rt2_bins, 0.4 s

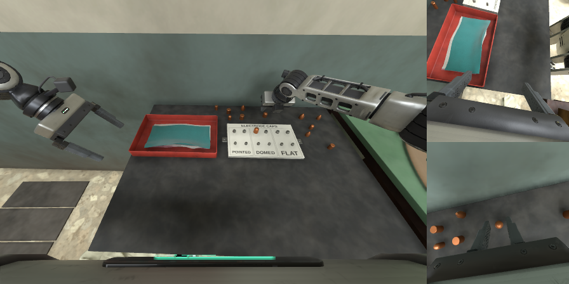R 623 -244 49, 51 -1 -86, -2 -100 0, 34. L 369 295 145, -3 -57 -82, -100 6 0, 109. Base. Head 0 52. Camera 115 0 458, 61 0 -79, 0 -100 0

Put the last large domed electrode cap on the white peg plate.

0 128 128 108 128 128 128 177 128 128 128 128 128 128 3 128 128 128 128 128
